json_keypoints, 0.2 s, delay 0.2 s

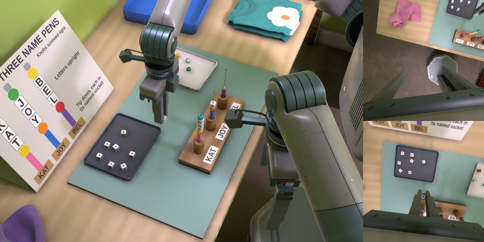R 596 -44 135, 1 0 -100, -37 -93 0, 14. L 363 300 332, 0 0 -100, 0 -100 0, 128. Base. Camera 513 771 1098, 2 -64 -77, -100 -3 0
{"right": {"points": [594.8, -44.1, 255.5, 602.8, -28.6, 135.6, 590.2, -59.8, 135.4]}, "left": {"points": [363.5, 300.0, 452.0, 363.2, 225.7, 332.1, 363.1, 373.7, 331.8]}, "base": [0.0, 0.0, 0.000]}

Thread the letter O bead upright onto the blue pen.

{"right": {"points": [490.9, -87.4, 336.8, 496.6, -72.8, 216.9, 486.3, -101.7, 216.8]}, "left": {"points": [363.8, 300.0, 451.9, 363.6, 225.8, 332.0, 363.4, 373.8, 331.8]}, "base": [0.0, 0.1, 0.000]}
